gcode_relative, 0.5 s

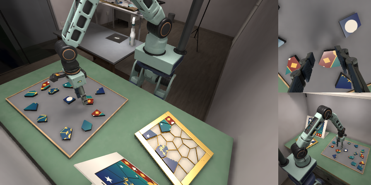R 507 -152 70, -1 1 -100, -20 -98 0, 54. Base. Camera 754 327 628, -62 -33 -71, -56 82 11

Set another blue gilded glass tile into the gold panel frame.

G91 G1 X26.5 Y-78.2 Z-12.4 A-0.1 B-0.3 C10.1 S53.7
